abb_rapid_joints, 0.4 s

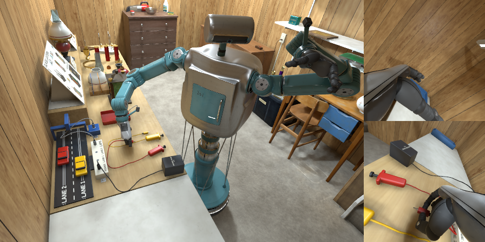R joints 45 51 -50 96 72 -66 -14, 461 -253 50, -22 -8 -97, 65 73 -20, 2, tips 18 34 106, 20 56 108, 7 45 62. L joints 34 109 24 129 62 -83 158, 410 422 658, 99 -14 -7, -13 -98 14, 96, tips 15 12 123, 21 -106 124, 4 -106 125. Torso joints 329. Base. Camera 1036 458 871, -67 -45 -59, -60 80 7
T_ROB_R: MoveAbsJ [45.0,51.0,-50.4,96.0,72.4,-65.8,-14.2], vmax, fine, tool0;
T_ROB_R: g_MoveTo 1.6;
T_ROB_R: Set_thumb [18.5,34.1,106.2];
T_ROB_R: Set_index [19.8,56.4,108.4];
T_ROB_R: Set_middle [6.6,45.0,61.8];
T_ROB_L: MoveAbsJ [33.5,109.0,24.3,129.3,62.5,-83.4,158.4], vmax, fine, tool0;
T_ROB_L: g_MoveTo 96.0;
T_ROB_L: Set_thumb [15.1,11.9,123.1];
T_ROB_L: Set_index [21.2,-105.6,124.3];
T_ROB_L: Set_middle [4.1,-106.2,125.3];
Set_torso [329.4];
Set_base [0.0,0.0,0.0];

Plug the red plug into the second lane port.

T_ROB_R: MoveAbsJ [48.4,49.3,-53.4,100.2,45.0,-68.8,5.0], vmax, fine, tool0;
T_ROB_R: g_MoveTo 0.0;
T_ROB_R: Set_thumb [19.3,44.0,101.3];
T_ROB_R: Set_index [20.9,45.4,101.4];
T_ROB_R: Set_middle [6.6,45.0,62.9];
Set_base [-0.2,-0.1,0.0];
